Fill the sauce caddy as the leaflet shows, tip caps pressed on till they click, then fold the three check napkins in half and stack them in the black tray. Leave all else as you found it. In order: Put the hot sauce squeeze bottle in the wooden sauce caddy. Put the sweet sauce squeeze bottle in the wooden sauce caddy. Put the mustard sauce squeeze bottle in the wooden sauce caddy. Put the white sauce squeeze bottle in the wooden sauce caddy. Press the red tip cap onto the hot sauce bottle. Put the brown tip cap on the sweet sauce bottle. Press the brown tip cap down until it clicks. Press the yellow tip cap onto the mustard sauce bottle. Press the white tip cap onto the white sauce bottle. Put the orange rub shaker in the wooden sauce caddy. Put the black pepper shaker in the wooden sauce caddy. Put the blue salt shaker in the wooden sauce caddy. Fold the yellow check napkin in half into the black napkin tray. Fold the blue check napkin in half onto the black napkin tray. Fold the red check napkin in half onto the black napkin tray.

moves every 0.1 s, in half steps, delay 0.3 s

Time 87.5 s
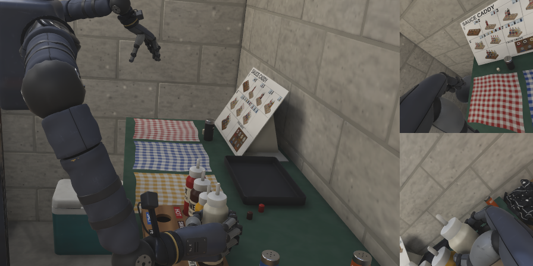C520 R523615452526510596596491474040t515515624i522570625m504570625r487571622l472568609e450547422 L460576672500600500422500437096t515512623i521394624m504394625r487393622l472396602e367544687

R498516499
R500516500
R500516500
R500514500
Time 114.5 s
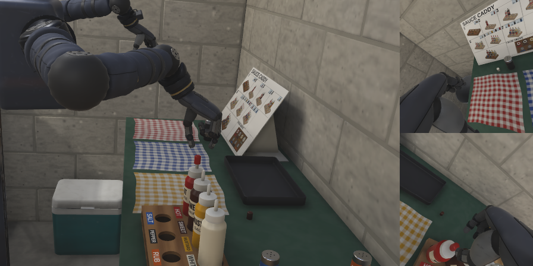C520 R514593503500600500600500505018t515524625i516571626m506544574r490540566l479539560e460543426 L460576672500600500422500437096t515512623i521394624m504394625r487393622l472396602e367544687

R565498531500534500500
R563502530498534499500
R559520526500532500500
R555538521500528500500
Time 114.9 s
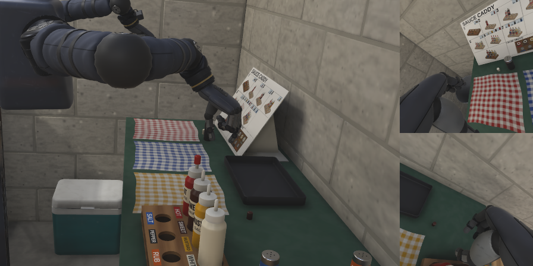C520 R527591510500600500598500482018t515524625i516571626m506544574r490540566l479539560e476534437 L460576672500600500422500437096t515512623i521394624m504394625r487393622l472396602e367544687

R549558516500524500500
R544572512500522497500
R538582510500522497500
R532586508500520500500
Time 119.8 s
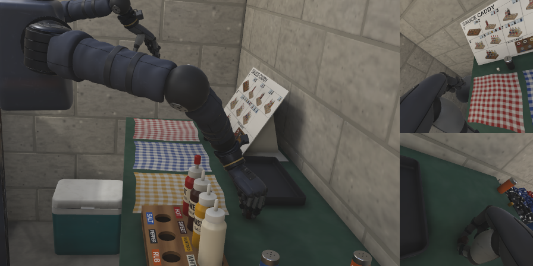C520 R551648518500600500582500443003t515533624i516558626m506544567r491540559l479539554e501554472 L460576672500600500422500437096t515512623i521394624m504394625r487393622l472396602e367545687

R498472499
R500464500t502517494m500501498r499501499l500501499
R500452500
R500442500
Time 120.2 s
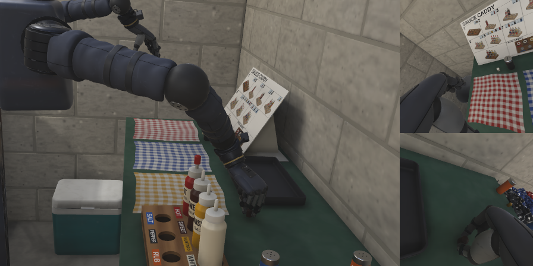C520 R551645518500600500582500443003t515533624i516558626m507544564r490541557l479540552e501553471 L460576672500600500422500437096t515512623i521394624m504394625r487393622l472396602e367545687

R500428500r500502499
R500420500e494456488
R498414499
R497412498
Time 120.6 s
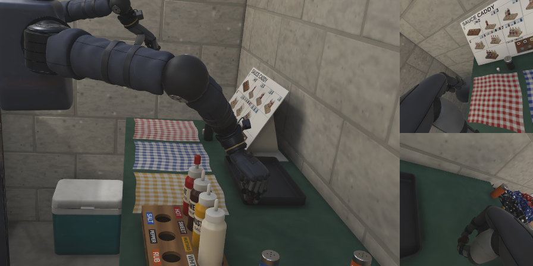C520 R551634518500600500582500443003t515534624i516558626m507545562r490542556l478541551e500548468 L460576672500600500422500437096t515512623i521394624m504394625r487393622l472396602e367545687

R492418494
R484426488499498502500
R475436477499488502500
R466444468500476500500
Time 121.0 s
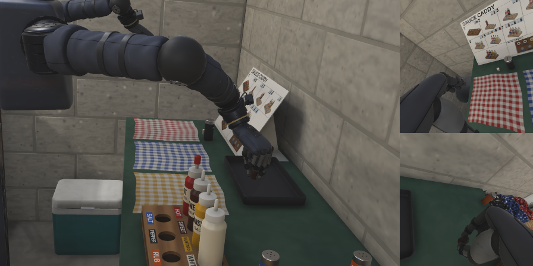C520 R550616518500600501582500443003t515534624i516558626m507545562r490543556l478541551e498539464 L460576672500600500422500437096t515512623i521394624m504394625r487393622l472396602e367545687

R457454458500470500500
R450462453500468500500
R444468451500468500500
R443470450500466500500
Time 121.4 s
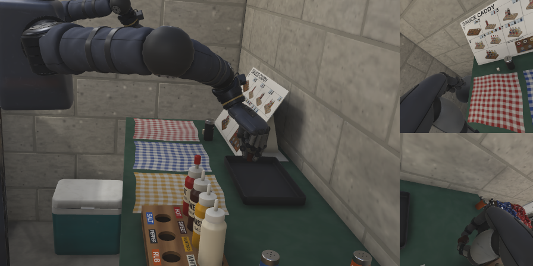C520 R544603513500600500588500453003t515534624i516558626m507545562r490543556l478541551e492533454 L460577672500600500422500437096t515512623i521394624m504394625r487393622l472396602e367545687

R443470450499466502500
R444472448499468502500
R447484451500474500500
R451496456500478500500
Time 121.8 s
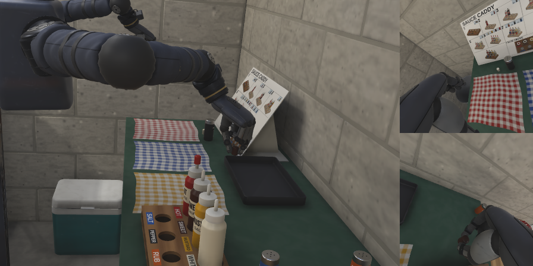C520 R533595502501600500597499476003t515534624i516558626m507545562r490543556l478541551e476536437 L460576672500600500422500437096t515512623i521394624m504394625r487393622l472396602e367545687

R459512462
R465522467
R471524475
R478522480
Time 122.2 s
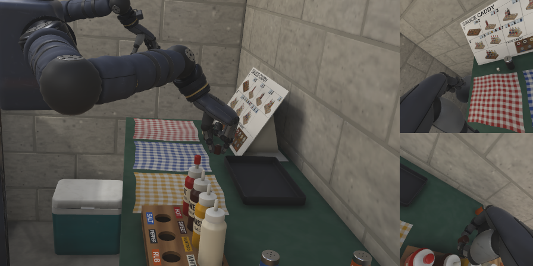C520 R521593492501600500600499494003t515534624i516558626m507545562r490543556l478541551e456545424 L460576672500600500422500437096t515512623i521394624m504394625r487393622l472396602e367545687

R486516486
R490510490
R495504496
R498502499
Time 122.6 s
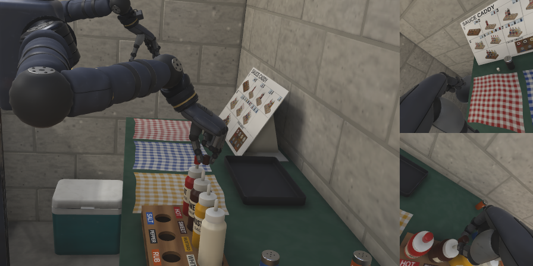C520 R516598486500600500600500495003t515534624i516558626m507545562r490543556l478541551e445550421 L460576672500600500422500437096t515512623i521394624m504394625r487393622l472396602e367545687

hold
hold
R499500502499498492500e490514500
R499502502500498484500t503516495
R499504502500500487500
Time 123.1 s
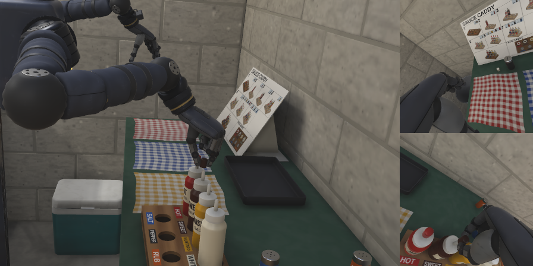C520 R515599486500600500600500495003t515534624i516558626m507545562r490543556l478541551e443551420 L460576672500600500422500437096t515512623i521394624m504394625r487393622l472396602e367545687

R497508500
R500506500
R500506500
R500506500
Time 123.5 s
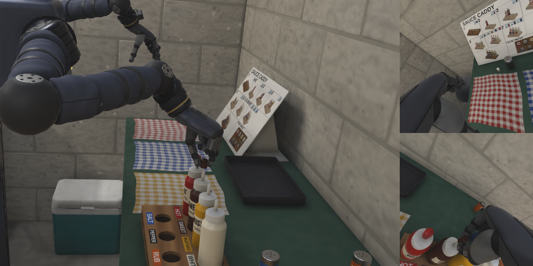C520 R515599486508600499600492495003t516533624i516557626m507545562r490543556l478541551e440553420 L460576672500600500422500437096t515512623i521394624m504394625r487393622l472396602e367544687

R500506500
R500506500
hold
R500502500
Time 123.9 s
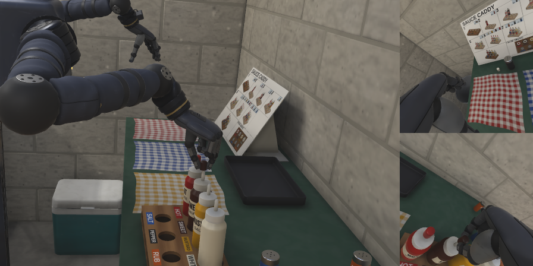C520 R515600486508600499600492495003t516533624i516557626m507545562r490543556l478541551e440553420 L460576672500600500422500437096t515512623i521394624m504394625r487393622l472396602e367544687

hold
hold
hold
R500502500
